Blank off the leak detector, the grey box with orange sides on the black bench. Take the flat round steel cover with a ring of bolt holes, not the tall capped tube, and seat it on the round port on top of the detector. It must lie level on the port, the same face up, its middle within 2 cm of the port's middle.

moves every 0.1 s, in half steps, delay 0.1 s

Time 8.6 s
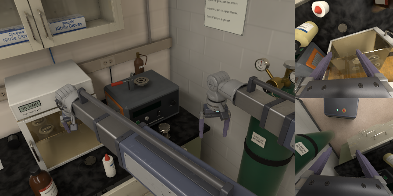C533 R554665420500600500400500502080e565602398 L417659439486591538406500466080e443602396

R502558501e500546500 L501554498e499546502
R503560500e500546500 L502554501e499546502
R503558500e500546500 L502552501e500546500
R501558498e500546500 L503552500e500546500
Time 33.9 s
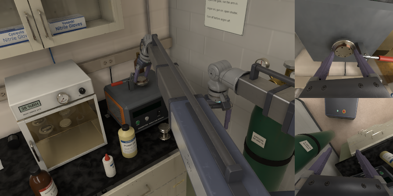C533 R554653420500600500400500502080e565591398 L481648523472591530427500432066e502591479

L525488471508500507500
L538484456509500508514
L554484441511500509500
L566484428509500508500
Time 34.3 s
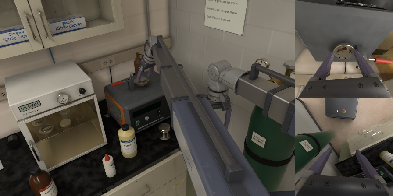C533 R554653420500600500400500502080e565591398 L485646518469589534427500432066e508591472

L568490426
L560494435503500503500
L545496452
L535498464
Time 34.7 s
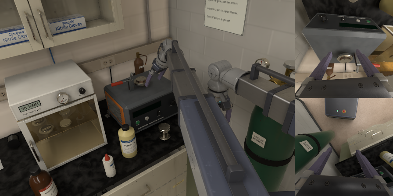C533 R554653420500600500400500502080e565591398 L498644504465586538427500432080e521591455

L519500479
hold
hold
hold
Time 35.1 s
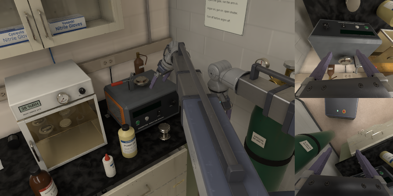C533 R554653420500600500400500502080e565591398 L503644499465586538427500432080e525591450

hold
hold
hold
hold
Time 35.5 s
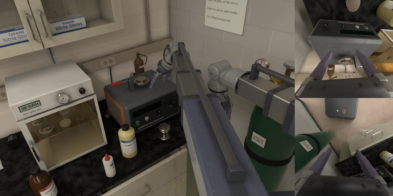C533 R554653420500600500400500502080e565591398 L503644499465586538427500432080e525591450

hold
hold
hold
hold
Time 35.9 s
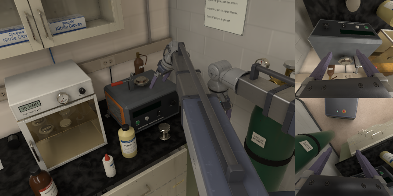C533 R554653420500600500400500502080e565591398 L503644499465586538427500432080e525591450

done
